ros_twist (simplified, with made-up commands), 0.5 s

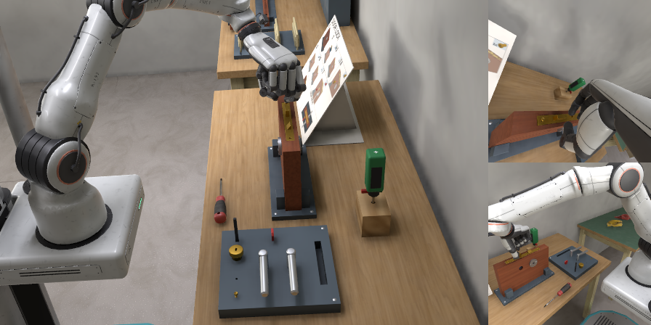R 549 397 248, -4 -22 -98, 79 -61 11, 7, tips 24 46 155, 25 87 157, 9 61 103, -14 58 91, -31 57 81. Base. Camera 504 -978 1021, -4 82 -57, 100 0 -8

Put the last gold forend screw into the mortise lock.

twist: {linear: {x: -0.084, y: -0.264, z: -0.051}, angular: {x: 0.00, y: 0.01, z: -0.68}}
gripper: {position: 0.007}
thumb: {thumb_x: 0.000, thumb_y: 0.000, thumb_z: 0.000}
index: {index_x: 0.000, index_y: 0.000, index_z: 0.000}
middle: {middle_x: 0.000, middle_y: 0.000, middle_z: 0.000}
ring: {ring_x: 0.000, ring_y: -0.001, ring_z: 0.002}
little: {little_x: 0.000, little_y: -0.002, little_z: 0.004}
cmd_vel: {linear: {x: 0.000, y: 0.000}, angular: {z: 0.000}}
